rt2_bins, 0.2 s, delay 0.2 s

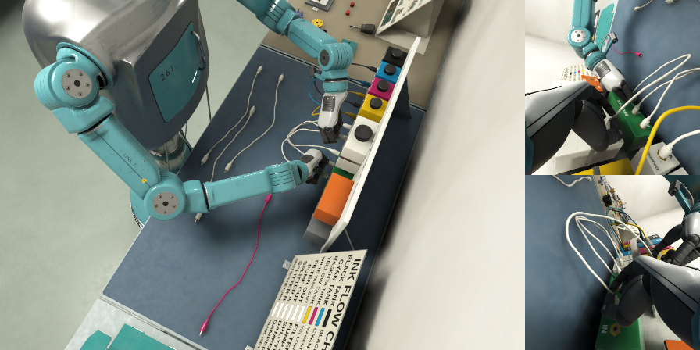R 558 20 53, 51 17 -84, -1 98 20, 0, tips 18 34 106, 19 55 108, 7 43 74. L 556 97 144, 51 -1 -86, 0 100 -1, 0, tips 18 -34 106, 19 -55 108, 6 -43 74. Base. Camera 567 -534 1088, -14 41 -90, 90 43 6

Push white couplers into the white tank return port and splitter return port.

0 128 128 129 128 128 128 255 128 129 128 128 127 128 128 128 127 128 128 129 128 128 128 255 129 126 127 128 129 128 128 128 127 128 128 128
